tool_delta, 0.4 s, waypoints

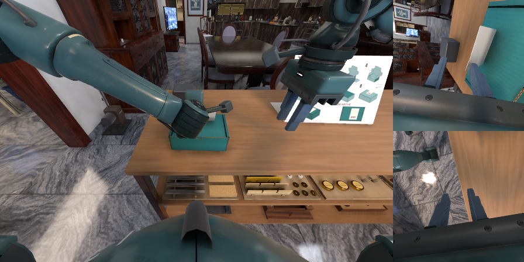R 218 192 251, 0 100 -1, 0 1 100, 32. L 1 244 398, 7 41 91, -3 91 -41, 41. Base. Head 0 42. Camera 1226, 0 67 74, 100 0 0

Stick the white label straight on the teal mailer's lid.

R500500500500500500500 L385483449500499501528 B500500500
